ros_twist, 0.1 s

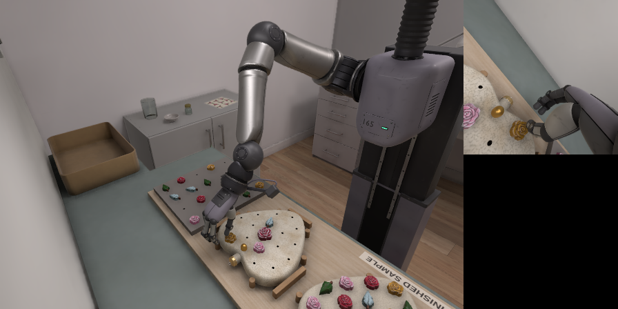R 575 -89 78, 1 0 -100, 100 4 1, 20, tips 13 25 103, 19 58 105, 5 58 104, -8 34 54. Base. Camera 808 309 569, -49 -71 -51, -81 59 -5

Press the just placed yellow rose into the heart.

twist: {linear: {x: -0.001, y: -0.142, z: 0.006}, angular: {x: 0.00, y: 0.00, z: 0.00}}
gripper: {position: 0.027}
thumb: {thumb_x: 0.000, thumb_y: 0.000, thumb_z: 0.000}
index: {index_x: -0.005, index_y: 0.012, index_z: -0.002}
middle: {middle_x: 0.000, middle_y: 0.011, middle_z: 0.003}
ring: {ring_x: 0.000, ring_y: 0.000, ring_z: -0.011}
cmd_vel: {linear: {x: 0.000, y: 0.000}, angular: {z: 0.00}}
